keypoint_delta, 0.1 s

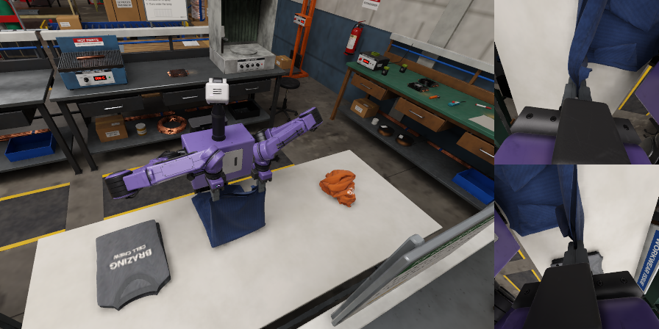R -80 773 639, 4 100 -7, 43 -8 -90, 4. L 118 799 723, 4 100 -8, -43 9 90, 8. Base. Camera 1909, 5 67 74, 100 -7 0

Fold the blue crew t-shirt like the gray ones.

R486533530506500486502499495 L489530526504499487500498495 B500500500
